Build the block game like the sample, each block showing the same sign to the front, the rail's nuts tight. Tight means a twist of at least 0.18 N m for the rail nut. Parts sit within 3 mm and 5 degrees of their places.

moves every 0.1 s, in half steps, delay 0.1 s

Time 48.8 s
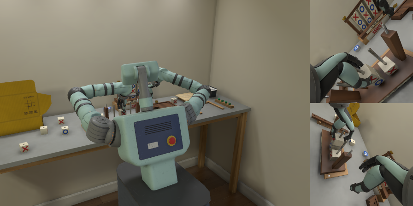C519 R491638672499600500407499536048t512509605i518569606m503570605e581618646 L454650647500600499549500413033t513485604i518439606m503439606e402606585

Lt500497500i500502500m500501500
Lt500501500i500499500m500499500
Lt500501500i500499500
Lt500502500i500498500m500498500
L499496498t500503500i500498500m500498500
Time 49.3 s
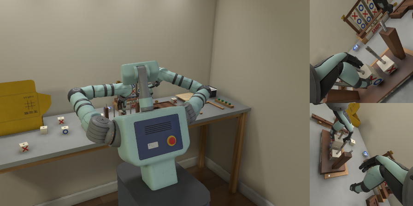C519 R491638672499600500407499536048t512509605i518569606m503570605e581618646 L454651647500600499549499413037t513486605i518437606m503437606e402607585

Lt500505500i500493500m500494500
Lm500494500
Li500496500
Lt500501500
hold
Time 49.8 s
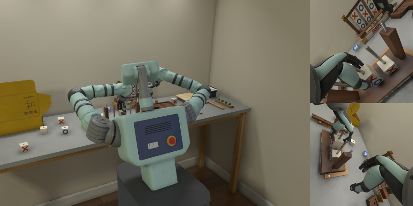C519 R491638672499600500407499536048t512509605i518569606m503570605e581618646 L454651647500600499549499413048t513491605i518430606m503430606e402607586

hold
L500494496
L500482496
L499466498
L499450498
R496496498t500498500i500502500m501502500 L498440497t500502500i500498500m501498500
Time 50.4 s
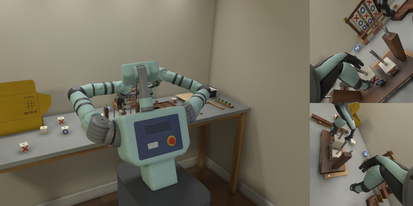C519 R491638672499600500407499536048t512509605i518569606m503570605e581618646 L454644647500600499549499413048t513491605i518430606m503430606e403603585

R482500502500504500500 L496444493
R465504508500510500500m500502500 L489454490
R441508515500516500500 L471472480
R418510520502522499500 L452490468502502499500
R405514521502530499500 L432504455e438520456
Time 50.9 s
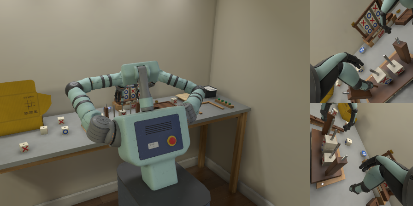C519 R479640676500600499412500547052t512507605i518571606m503572605e568619652 L448635643500600500548500412052t513493605i518428606m504428606e398598579

R399514523501534502500 L419512444500504500500e428530444
R397514519503534501500 L415514442498504501500e427534435
R396518515503536501500 L413518443498504501500
R397518508503538501500 L410518445498506501500
R396518499503538501500 L409518448500506500500
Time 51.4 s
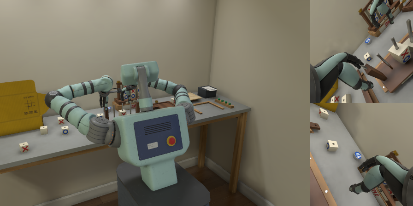C519 R450646681500600499432501573052t512507605i518571606m503572605e538619656 L424640629500600500544500410052t513493605i518428606m504428606e378606558

R397520486501538502500 L408518454500504500500
R400522475501536502500 L405516460498504501500
R405522465503534501500 L402516467498506501500
R412524453504532502500 L400518472500506500500
R427524454502526503500 L402516478500504500500
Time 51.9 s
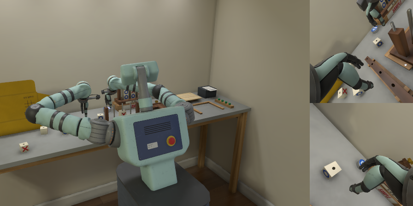C519 R423653673500600500460500592052t512507605i518571606m503572605e507619646 L396646618500600500539500408052t513493605i518428606m504428606e368613532

R443522465501520502500 L402516486498504501500
R469522479500512500500 L400516491499506503500
R489520490501506502500 L400514494501506502500
R500514496 L400514498501504502500
R503506498 L401514500501504502500
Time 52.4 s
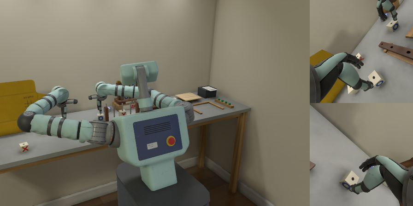C519 R414659668499600500470500595052t512507605i518571606m503572605e496621639 L367651615500600500535500406052t513493605i518428606m504428606e368615520

R503502498500500500500 L400514498501504502500
L403516499501504502500
L417518499
L436518499498502501500
R504496500 L463516502
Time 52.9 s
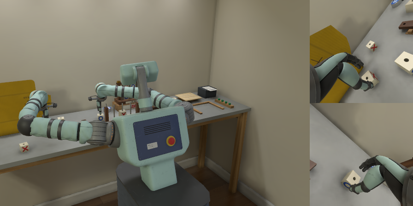C519 R413660668500600500470500595052t512507605i518571606m503572605e496621639 L342657615501600500532500405052t513493605i518428606m504428606e367620521

L484516501501502502500
L497512499
L502506499
L504502500
hold
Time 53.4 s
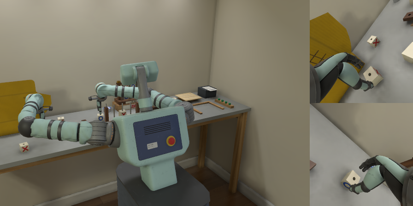C519 R413660668500600500470500595052t512507605i518571606m503572605e496621639 L339660615500600500531500405052t513493605i518428606m504428606e367621522

hold
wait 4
R506496499 L506494499
R509496499 L507494500
hold
hold
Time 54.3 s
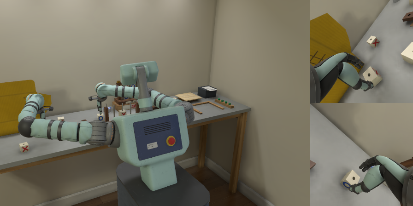C519 R414660668500600500470500595052t512507605i518571606m503572605e497621639 L340660615500600500531500405052t513493605i518428606m504428606e367621522

hold
R502510496
R505524497500502500500
R505524497
R503518498t501502500i500499500m500497500
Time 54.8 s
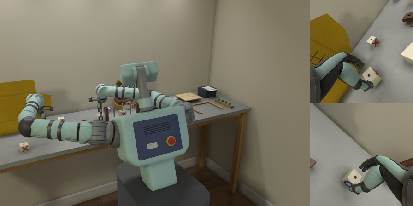C519 R414663668500600500471500596052t512507605i518571606m503572605e497624640 L340660615500600500531500405052t513493605i518428606m504428606e367621522

R504512500t501507500i500493500m500492500
R504506500t500511500i500489500m500488500
Rt500511500i500489500m500488500
Rt500511500i500487500m500488500
Rt500501499i500498499m500500499
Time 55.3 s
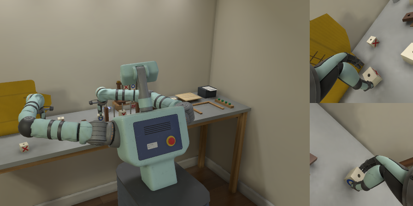C519 R414666668500600500471500596034t513514605i518562606m503561606e497625640 L340660615500600500531500405052t513493605i518428606m504428606e367621522

R503496498t500507498i500497498m500500498
R503488498t501512497i500495498m500499498
R505474497t501513498i500494499
R510458494500498500500i500492499m501496499
R514446489500496500500
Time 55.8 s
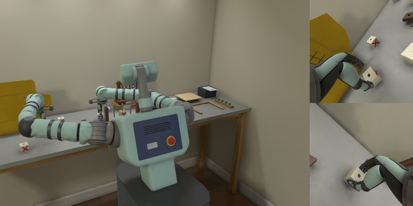C519 R415663668500600500471500596034t513515604i518562605m503562605e498623640 L340660615500600500531500405052t513493605i518428606m504428606e367621522

R525434475500494500500e521464511
R538424462500492500500m500496499
R547422454500490500500
R553426449500488500500
R555430445499488498500
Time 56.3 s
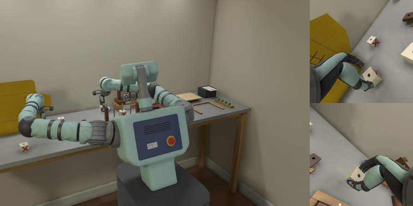C519 R423644659499600501463499593034t513515604i518561606m504561605e508611645 L340660615500600500531500405052t513493605i518428606m504428606e367621522

R554434443497490499500
R554436443497490499500
R553440446499492498500
R549452453499494498500
R538466462499494498500
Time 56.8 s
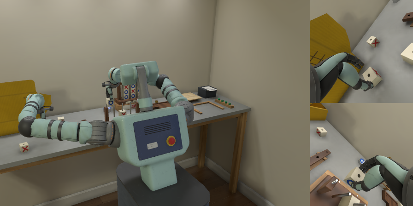C519 R438628644499600501455499589034t513515604i518561606m504561605e520598647 L340660615500600500531500405052t513493605i518428606m504428606e367621522

R525482475
R513498487
R506504494
R505504497
hold
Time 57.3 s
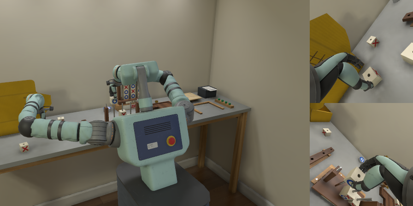C519 R442626640500600501453499588034t513515604i518561606m504561605e522596646 L340660615500600500531500405052t513493605i518428606m504428606e367621522

hold
hold
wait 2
R501502502500498500500
R500506504
R501510502500498500500
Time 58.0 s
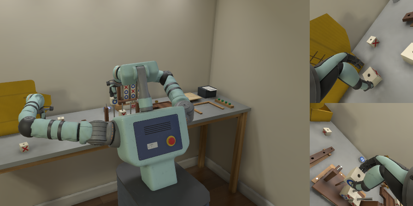C519 R442627640500600500452500588034t513515604i518561606m504561605e522597647 L340660615500600500531500405052t513493605i518428606m504428606e367621522

R502512499t502511498i499492498
hold
hold
hold
R504512500 L503510498
